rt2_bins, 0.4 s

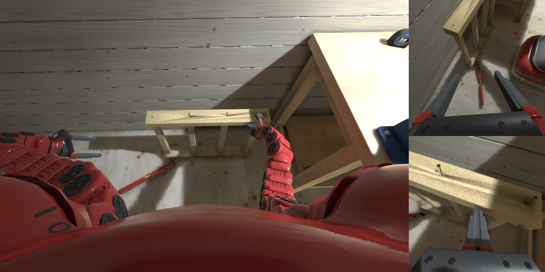R 655 -259 540, 67 20 -72, 28 -96 -1, 0. L 492 479 660, 29 -52 -80, -87 -49 0, 80. Camera 147 -1 1406, 46 -1 -89, -3 -100 0

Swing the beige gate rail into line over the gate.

0 107 128 134 128 131 132 251 128 128 128 128 128 128 0
